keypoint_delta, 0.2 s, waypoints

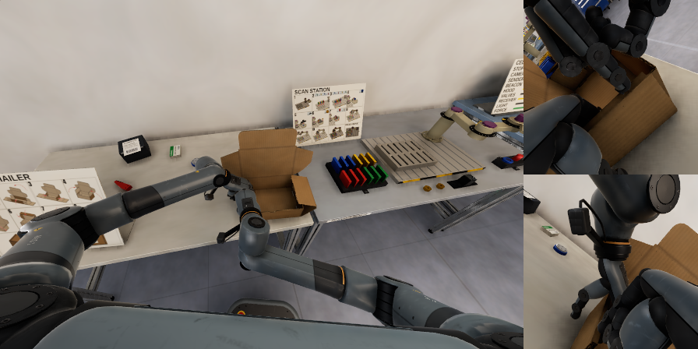R -70 568 338, -8 92 39, -18 -40 90, 0, tips 24 44 81, 23 46 124, 6 44 75, -13 40 67. L -91 637 410, -7 99 10, -99 -6 -8, 35, tips 16 -21 123, 26 -73 125, 6 -73 125, -15 -73 121. Base. Head 4 50. Camera 665, 0 76 65, 100 0 0

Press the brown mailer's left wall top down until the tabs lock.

R500515503504502494504503495t501500500i500494498m500500500r500500501 L500501502495501499504501500t500499500i500500500m500500500r500501500 B500500500
